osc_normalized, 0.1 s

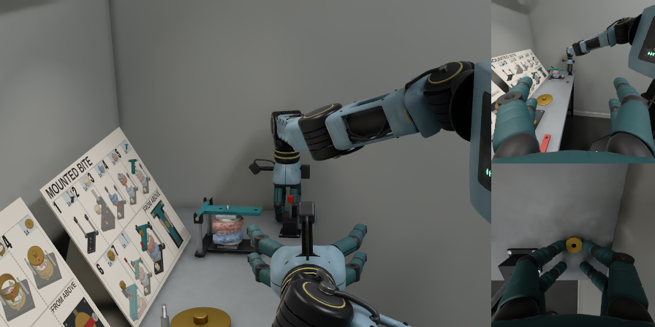R 200 -745 19, 0 0 -100, -44 -90 0, 21, tips 19 -17 131, 19 20 131, -19 18 131, -19 -18 131. L 450 41 298, -34 -94 -7, -94 34 0, 112, tips 19 66 131, 19 -66 131, -19 -66 131, -19 66 131. Base. Camera 754 843 679, -26 -92 -30, -96 28 -3

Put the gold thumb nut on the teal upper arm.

[0.000, 0.000, 0.000, 0.000, 0.000, 0.000, 0.70, 0.000, 0.000, 0.000, 0.000, 0.011, 0.001, 0.000, -0.012, 0.000, 0.000, 0.009, 0.000, 0.000, 0.000, 0.000, 0.000, 0.000, 0.000, -1.00, 0.000, 0.000, 0.000, 0.000, 0.000, 0.000, 0.000, 0.000, 0.000, 0.000, 0.000, 0.000, 0.000, 0.000, 0.000]
